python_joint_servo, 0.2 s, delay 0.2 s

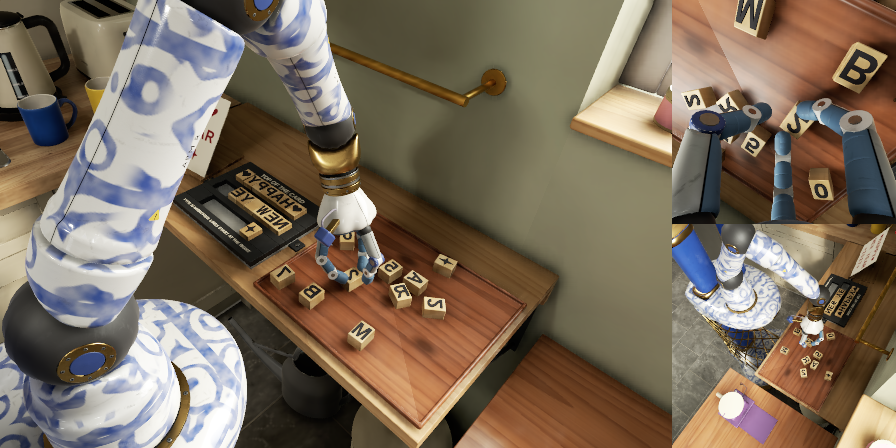R joints 13 28 24 118 -40 49 -45, 447 -29 43, -3 -33 -94, 9 94 -33, 30, tips 0 -23 145, 21 11 146, -20 10 146. Torso joints 583. Base. Camera 20 -359 605, 57 51 -65, 69 -72 4
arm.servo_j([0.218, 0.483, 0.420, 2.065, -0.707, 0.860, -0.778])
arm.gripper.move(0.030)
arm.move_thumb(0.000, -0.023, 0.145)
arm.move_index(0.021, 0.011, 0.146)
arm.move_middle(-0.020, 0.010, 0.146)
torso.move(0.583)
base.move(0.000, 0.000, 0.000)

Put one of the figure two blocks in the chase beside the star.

arm.servo_j([0.223, 0.467, 0.428, 2.061, -0.692, 0.875, -0.792])
arm.gripper.move(0.011)
arm.move_thumb(0.000, -0.019, 0.144)
arm.move_index(0.013, 0.008, 0.144)
arm.move_middle(-0.013, 0.008, 0.144)
